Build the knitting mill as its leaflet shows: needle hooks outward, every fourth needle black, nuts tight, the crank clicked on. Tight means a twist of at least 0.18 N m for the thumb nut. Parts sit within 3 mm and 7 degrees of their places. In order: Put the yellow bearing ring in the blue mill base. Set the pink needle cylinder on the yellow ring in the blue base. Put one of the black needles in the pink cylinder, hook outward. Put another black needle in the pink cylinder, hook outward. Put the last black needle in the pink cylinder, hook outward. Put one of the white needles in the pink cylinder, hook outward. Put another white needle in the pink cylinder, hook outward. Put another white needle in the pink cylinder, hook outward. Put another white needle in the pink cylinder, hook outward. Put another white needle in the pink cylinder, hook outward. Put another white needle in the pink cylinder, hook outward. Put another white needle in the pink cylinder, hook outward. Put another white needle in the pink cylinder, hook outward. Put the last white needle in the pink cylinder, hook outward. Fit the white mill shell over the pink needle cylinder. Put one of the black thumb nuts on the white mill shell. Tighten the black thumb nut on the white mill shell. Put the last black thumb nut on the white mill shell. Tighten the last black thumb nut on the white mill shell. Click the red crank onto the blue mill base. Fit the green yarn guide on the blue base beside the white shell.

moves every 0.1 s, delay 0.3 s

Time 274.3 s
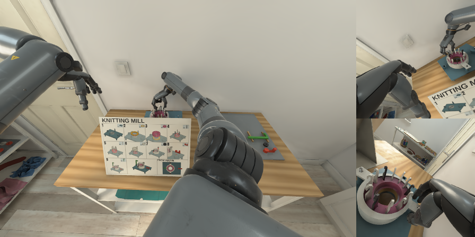C542 R470628421497600492400497498039t516519623i526575624m506575624r487540567e533577348 L418564351500600500514500401096t517513622i529394623m506393625r482393621e417546241 E442542

R500480500
R500490500
R500497500
hold
hold
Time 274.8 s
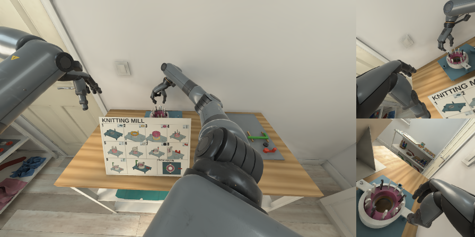C542 R470615421497600492400497498039t516519623i526575624m506575624r487540567e534573349 L418564351500600500514500401096t517513622i529394623m506393625r482393621e417546241 E442542

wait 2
R503489498t501502500i500499500
R510481495t501507499i500497499m500497499r500500498
R529489488502500500500t500502500i500499500m500499500r500500499
R547503479502500500500t500499500r500500501e559500484
R556511475502500500500r500500501
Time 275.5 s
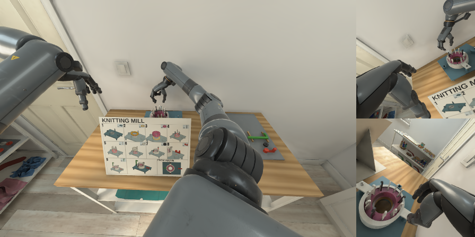C542 R471612420497600492400497498038t517519623i526574624m506574624r487540567e537572349 L418565351500600500514500401096t517513622i529394623m506393625r482393621e418546241 E442542

R558513475503499500500
R558514475503499499500
R557514474502500499500
R557514474502500500500
R558514475502499500500
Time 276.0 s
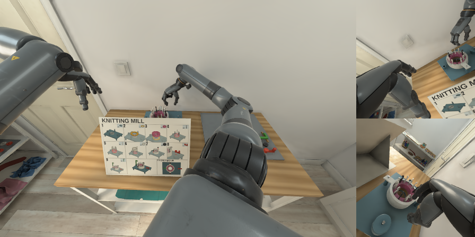C542 R497615410498600498400498497037t517520623i526574624m506573624r487540567e568574336 L418564351500600500514500401096t517513622i529394623m506393625r482393621e417546241 E442542

R559515475502499499500
R559515475502500499500
R558515475502500499500e524505461
R558515475502500499500e521503462
R558515475502499499500e517503463
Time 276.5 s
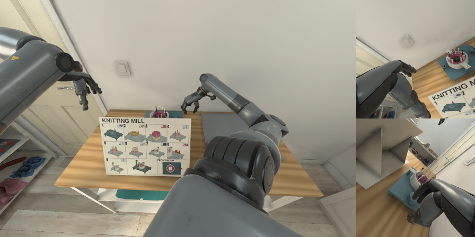C542 R528623396498600503400498497037t517520623i526574624m506573624r487540567e586580315 L418565351500600500514500401096t517513622i529394623m506393625r482393621e417546241 E442542

R558514475502499500500e514502464
R558514475502500500500e509507466
R558515475502500499500e502515468
R557515475502500499500
R556514475502500499500
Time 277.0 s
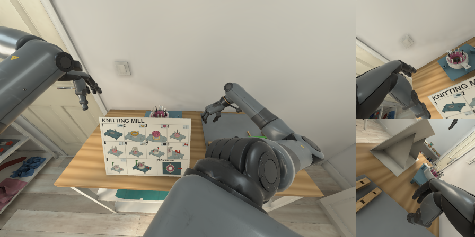C542 R559630383498600508400499496037t517520623i526574624m506573624r487540567e595582295 L418564351500600500514500401096t517513622i529394623m506393625r482393621e417546241 E442542

R555514475502499499500
R551516478502499500500
R534520486502500500500
R515522493
R503514498
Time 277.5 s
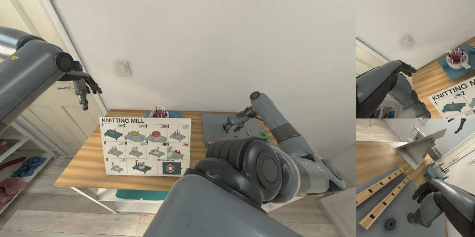C542 R590638370499599513400500495037t517520623i526574624m506573624r487540567e596585283 L418564351500600500514500401096t517513622i529394623m506393625r482393621e417546241 E442542

hold
hold
hold
hold
hold
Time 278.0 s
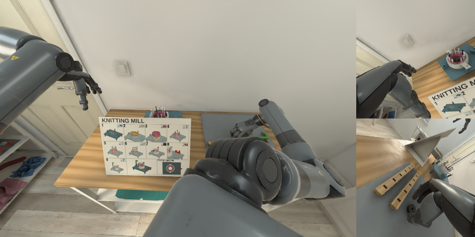C542 R597645367499599514400500495037t517520623i526574624m506573624r487540567e596587282 L418564351500600500514500401096t517513622i529394623m506393625r482393621e417546241 E442542

hold
hold
R501505501
R501511502
R500513502
R499512501
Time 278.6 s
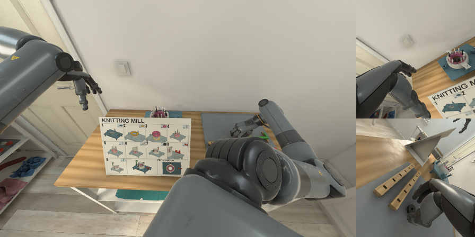C542 R597646368499599514400500495037t517520623i526573624m506573624r487540567e595587283 L418564351500600500514500401096t517513622i529394623m506393625r482393621e417546241 E442542

R500507500
hold
R501501499500500499500
hold
hold
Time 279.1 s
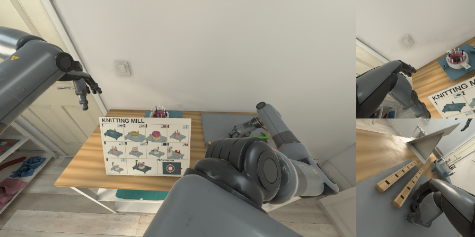C542 R597650368499599514400500496037t517520623i526574624m506573624r487540567e595589284 L418564351500600500514500401096t517513622i529394623m506393625r482393621e417546241 E442542

Rt500502500i500498500m500498500
Rt500505500i500496500m500496500
Rm500496500
Rt500504500i500495500m500496500
Rt500503500m500496500
Rt500503500i499495500m500496500
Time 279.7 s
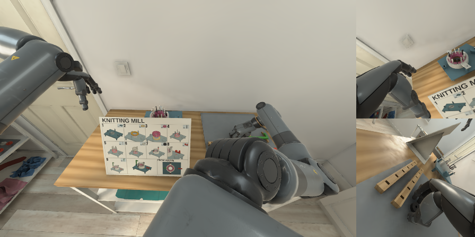C542 R597650368499599514400500495030t517524623i526573625m506570624r487540567e595589284 L418564351500600500514500401096t517513622i529394623m506393625r482393621e418546241 E442542

Rt500503500i499494499m500496500
Rt500503500i499493499m500496500
R501502500t500503500m500495500
Rt500498500i500495500m500501500
Ri500496500
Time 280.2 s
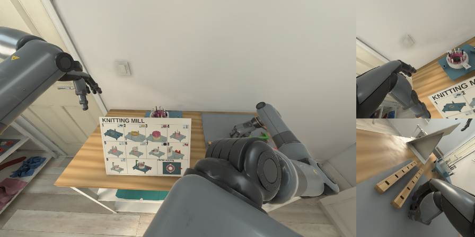C542 R597650368499599514400500495023t517527623i526569625m506565624r487540567e595589284 L418564351500600500514500401096t517513622i529394623m506393625r482393621e417546241 E442542

Ri500495500
Ri499494500
Ri499494500
R502502500i499492499
Ri499491499
Ri499491499
